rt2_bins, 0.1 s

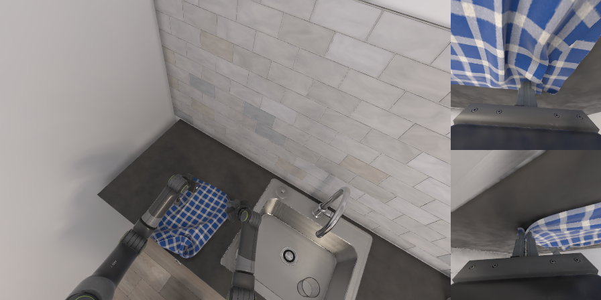R 701 139 192, 28 62 -73, -91 41 0, 4. L 686 357 188, 50 9 -86, -17 99 0, 0. Camera 313 -25 1267, 49 28 -83, 56 -83 6

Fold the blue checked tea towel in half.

0 128 124 128 128 128 128 243 128 128 128 128 129 129 255
